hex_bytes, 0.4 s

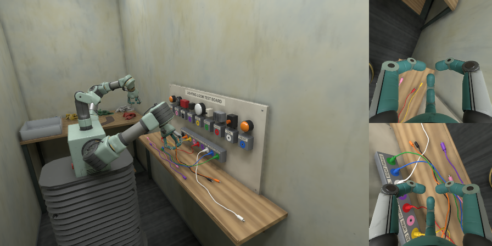R -56 510 1102, 53 78 -34, -66 63 42, 23, tips 0 -20 133, 17 10 133, -16 10 133. L -415 358 1671, 1 81 58, 1 -58 81, 22, tips 0 19 133, 16 -10 133, -17 -9 133. Base. Camera 640, -1 31 95, 100 4 0

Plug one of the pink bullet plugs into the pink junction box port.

80DA1E92D7949D1A59D79800800800800800800800800800800800800800800800D83800800800800800800800800800800800800
